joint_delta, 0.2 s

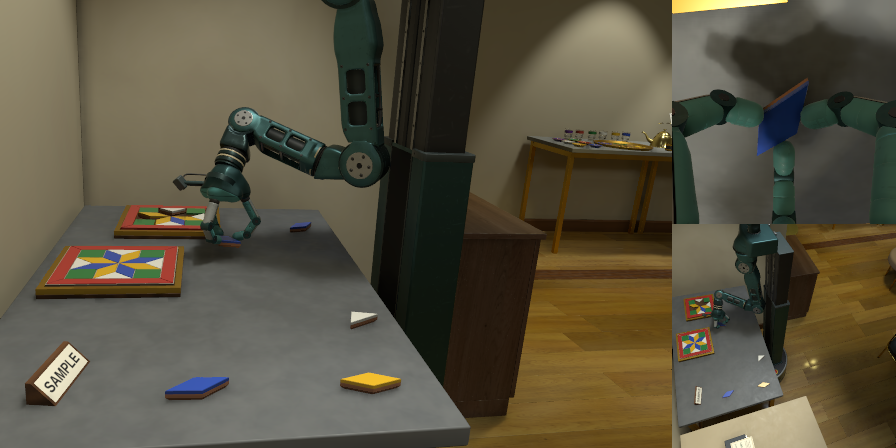R joints 32 -17 124 40 -99 106, 290 -47 33, 0 0 -100, -62 -78 0, 33, tips 0 -27 136, 20 12 136, -21 12 136. Torso joints 722. Base. Camera 420 1167 419, -28 -92 -27, -96 27 7

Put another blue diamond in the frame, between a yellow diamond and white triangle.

R528552475500486525485t500507497i492496496m507495496 B500500500
